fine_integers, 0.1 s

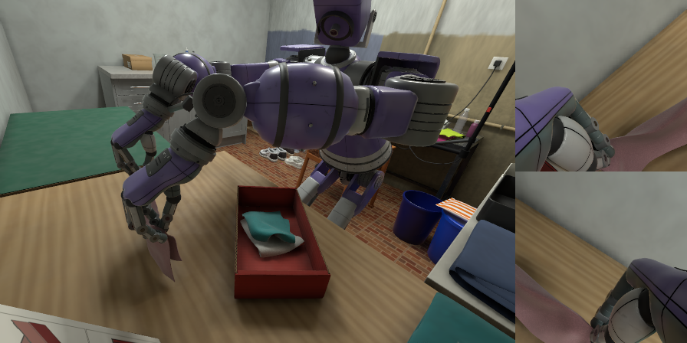R 685 -8 136, -4 2 -100, 100 -3 -4, 0, tips 13 37 125, 18 50 125, 5 49 125, -12 47 122. L 698 182 136, -4 -2 -100, -99 13 4, 0, tips 13 -42 123, 22 -47 124, 4 -53 127, -13 -47 122. Base. Camera 761 508 406, -55 -70 -46, -81 58 8
68472,-822,13617,-22220,-21656,266,0,1256,3659,12496,1803,4978,12524,461,4942,12493,-1216,4685,12170,69786,18182,13576,20524,-23275,-202,0,1297,-4230,12319,2198,-4683,12450,409,-5316,12698,-1269,-4706,12202,0,0,0

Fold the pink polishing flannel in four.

68449,-886,13649,-22218,-21652,240,0,1724,5742,11804,1927,3724,12032,421,4615,12356,-1217,4679,12170,69755,18120,13617,20535,-23285,-210,0,1730,-5637,11730,1968,-3828,12097,413,-4609,12301,-1265,-4691,12195,-1358,-2633,0
